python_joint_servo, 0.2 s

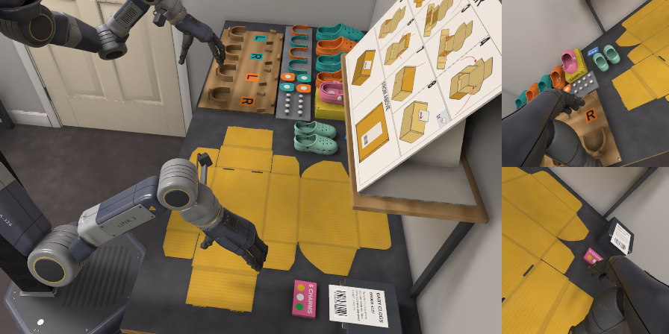R joints 26 49 -28 79 18 -93 11, 601 -268 894, -12 1 -99, 99 -11 -12, 96, tips 15 -12 123, 21 106 124, 4 106 125, -13 107 122, -28 104 102. L joints 61 57 -49 108 48 -98 16, 491 320 982, 0 0 -100, -100 0 0, 96, tips 15 12 123, 21 -106 124, 4 -106 125, -13 -107 122, -28 -104 102. Torso joints 531. Base. Camera 625 -697 1618, 2 68 -73, 100 0 2
right.servo_j([0.451, 0.851, -0.488, 1.385, 0.311, -1.618, 0.199])
right.gripper.move(0.096)
right.move_thumb(0.015, -0.012, 0.123)
right.move_index(0.021, 0.106, 0.124)
right.move_middle(0.004, 0.106, 0.125)
right.move_ring(-0.013, 0.107, 0.122)
right.move_little(-0.028, 0.104, 0.102)
left.servo_j([1.060, 0.994, -0.856, 1.877, 0.829, -1.716, 0.282])
left.gripper.move(0.096)
left.move_thumb(0.015, 0.012, 0.123)
left.move_index(0.021, -0.106, 0.124)
left.move_middle(0.004, -0.106, 0.125)
left.move_ring(-0.013, -0.107, 0.122)
left.move_little(-0.028, -0.104, 0.102)
torso.move(0.531)
base.move(0.000, 0.000, 0.000)

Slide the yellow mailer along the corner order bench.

right.servo_j([0.466, 0.852, -0.510, 1.372, 0.323, -1.617, 0.207])
left.servo_j([1.061, 0.992, -0.857, 1.877, 0.827, -1.714, 0.281])
